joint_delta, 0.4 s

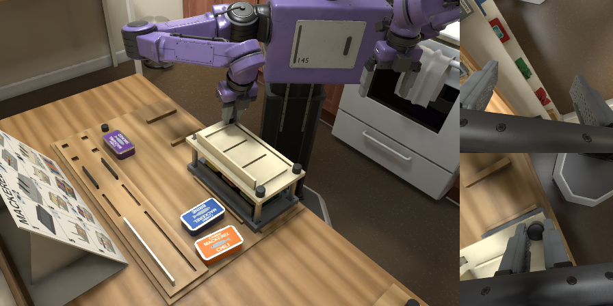R joints 70 78 119 137 -19 -145 97, 302 -277 145, -24 -11 -97, -39 92 -1, 21. L joints 142 40 69 123 100 100 -138, 344 98 258, 0 0 -100, 0 100 0, 94. Torso joints 751. Base. Camera 1132 -341 757, -74 6 -67, 4 100 4

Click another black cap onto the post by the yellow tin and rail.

R472504504502455530469480 L499496500494501502497500 T499 B500500500
